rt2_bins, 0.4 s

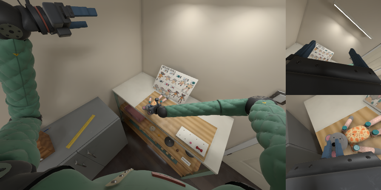R 690 -21 892, 65 43 -62, 55 -83 0, 13. L 579 248 1558, 76 -64 -7, -58 -73 37, 110. Base. Camera 144 8 1617, 69 5 -72, 7 -100 0

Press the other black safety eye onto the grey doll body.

0 152 143 123 128 128 128 255 128 128 128 128 128 128 0 128 128 128
